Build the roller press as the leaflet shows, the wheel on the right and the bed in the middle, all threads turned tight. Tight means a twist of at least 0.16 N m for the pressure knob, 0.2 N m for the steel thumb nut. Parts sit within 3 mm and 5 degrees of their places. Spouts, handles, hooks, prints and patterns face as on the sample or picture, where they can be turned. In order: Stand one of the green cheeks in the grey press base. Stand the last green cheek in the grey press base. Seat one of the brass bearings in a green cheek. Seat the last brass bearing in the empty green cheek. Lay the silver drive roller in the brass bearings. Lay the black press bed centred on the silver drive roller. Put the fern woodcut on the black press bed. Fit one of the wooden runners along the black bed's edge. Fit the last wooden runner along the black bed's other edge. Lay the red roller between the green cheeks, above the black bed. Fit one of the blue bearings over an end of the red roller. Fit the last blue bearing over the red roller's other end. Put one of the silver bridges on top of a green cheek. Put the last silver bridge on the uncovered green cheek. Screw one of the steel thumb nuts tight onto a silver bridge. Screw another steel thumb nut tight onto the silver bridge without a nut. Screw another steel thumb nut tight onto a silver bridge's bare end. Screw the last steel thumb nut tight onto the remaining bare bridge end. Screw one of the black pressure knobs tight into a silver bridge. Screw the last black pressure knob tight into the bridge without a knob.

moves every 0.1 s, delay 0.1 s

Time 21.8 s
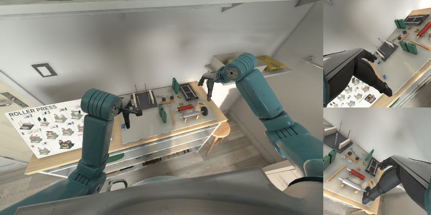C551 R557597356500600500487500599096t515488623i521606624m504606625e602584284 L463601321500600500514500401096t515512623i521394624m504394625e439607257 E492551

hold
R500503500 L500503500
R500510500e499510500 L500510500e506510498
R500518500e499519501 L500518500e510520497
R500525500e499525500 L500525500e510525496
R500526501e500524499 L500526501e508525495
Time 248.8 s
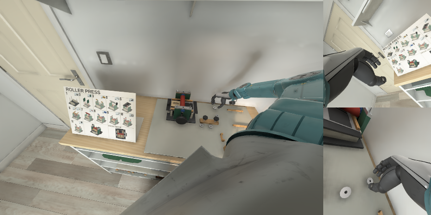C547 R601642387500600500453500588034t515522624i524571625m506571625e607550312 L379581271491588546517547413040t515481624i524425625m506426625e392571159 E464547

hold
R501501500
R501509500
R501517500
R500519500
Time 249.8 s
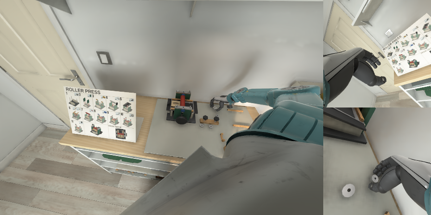C547 R601650387500600500452500588034t515522624i524571625m506571625e606560311 L379581271491588546517547413040t515481624i524425625m506426625e392571159 E464547

hold
Rt500506500i500495500m500495500
hold
Ri500495500m500495500
Rt500504500i500494500m500495500
Rt500504500i500495500m500495500
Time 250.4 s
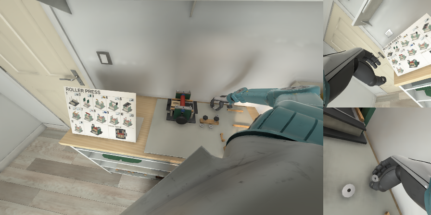C547 R601650387500600500452500588022t515528624i524565626m506565625e606560311 L379581271491588546517547413040t515481624i524425625m506426625e392571159 E464547

Rt500504500i500494500m500495500
Rt500501500i499498500m500499500
Rt501507498i499497499m500497499
Rt501513496i499494498m500495497
Rt501517495i499492497m500493497
Rt501515495
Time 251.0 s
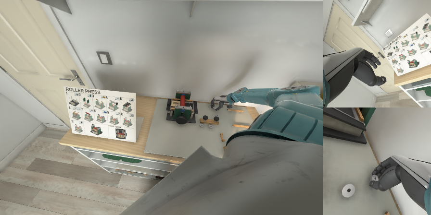C547 R601650387500600500452500588017t515530624i524562626m506562626e606560311 L379581271491588546517547413040t515481624i524425625m506426625e392571159 E464547

Rt501516495i498491497m500492497
R500500500
hold
hold
Re501503497
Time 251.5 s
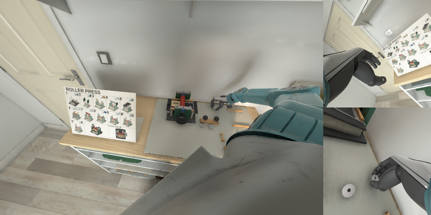C547 R601650387500600500452500588016t515531624i524562625m507562625e606560311 L379581271491588546517547413040t515481624i524425625m506426625e392571159 E464547

Re502508494
Re502511492
Re501512492
Re501514491
Re500516491
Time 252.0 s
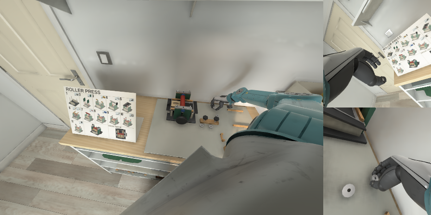C547 R601650387500600500452500588016t515531624i524562625m507562625e606564308 L379581271491588546517547413040t515481624i524425625m506426625e392571159 E464547

Re498518491
Re496519491
Re494520492
Re493521493
Re490522494
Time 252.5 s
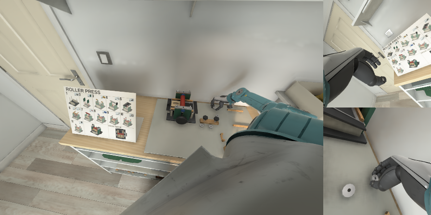C547 R601650387500600500452500588016t515531624i524562625m507562625e605573303 L379581271491588546517547413040t515481624i524425625m506426625e392571159 E464547

Re488522495
Re488519497
hold
hold
hold
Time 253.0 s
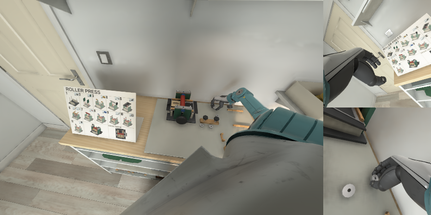C547 R601649387500600500452500588016t515531624i524562625m507562625e600583301 L379581271491588546517547413040t515481624i524425625m506426625e392571159 E464547

R497490498500497500500
R493480496500493500500
R484476493500485500500
R476477489500478500500
R469477487500472500500e503495501
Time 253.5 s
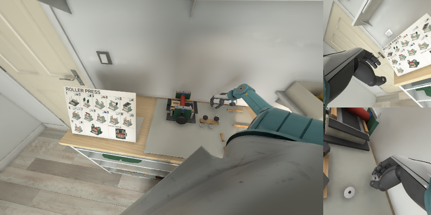C547 R595641384500600500436500577016t515531624i524562625m507562625e604579299 L379581271491588546517547413040t515481624i524425625m506426625e392571159 E464547

R466477484500468500500e501495504
R464476484500466501500e500493508
R463476483499466501500
R463475483499466500500
R463475483499466500500
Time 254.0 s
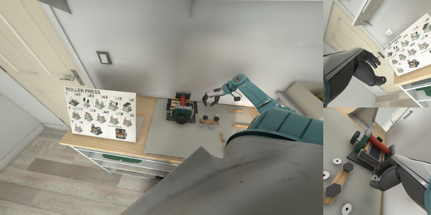C547 R578630377500600500406500533016t515531624i524562625m507562625e604577301 L379581271491588546517547413040t515481624i524425625m506426625e392571159 E464547

R463476483499466501500
R464476483500466501500
R464476484500466501500e489491520
R463476484499466500500e485493522
R464476484499467500500e482495522
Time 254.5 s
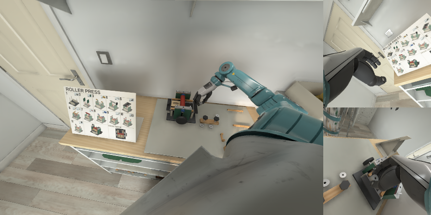C547 R559617368500600500404500472016t515531624i524562625m507562625e601571310 L379581271491588546517547413040t515481624i524425625m506426625e392571159 E464547

R467478485500469501500e483493521
R472484487500474501500e486491518
R478492490499480500500e489491515
R487502494499488500500
R495510498500495501500
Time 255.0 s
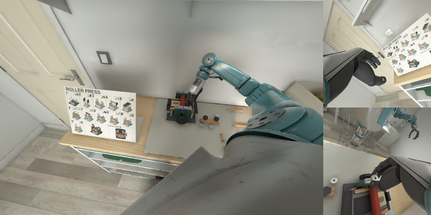C547 R544609361501600500428500431016t515531624i524562625m507562625e594566320 L379581271491588546517547413040t515481624i524425625m506426625e392571159 E464547

R499509499
R500504499500500500500
R500500500
hold
hold
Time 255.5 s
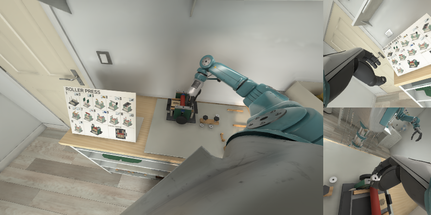C547 R544611361500600500430500429016t515531624i524562625m507562625e593567321 L379580271491588546517547413040t515481624i524425625m506426625e392571159 E464547

R500500500
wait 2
R500501500
R501503500t502515496m499492497
R501505500
R501505500
R500505500
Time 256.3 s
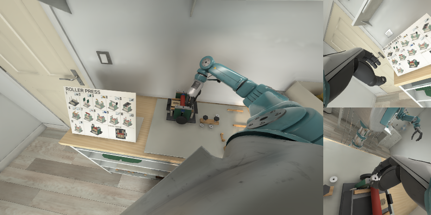C547 R544613361500600500430500429016t516531624i524562625m506561625e593568320 L379580271491588546517547413040t515481624i524425625m506426625e392571159 E464547

R500505500
R500506500
R500505500
R500505500
R500505500
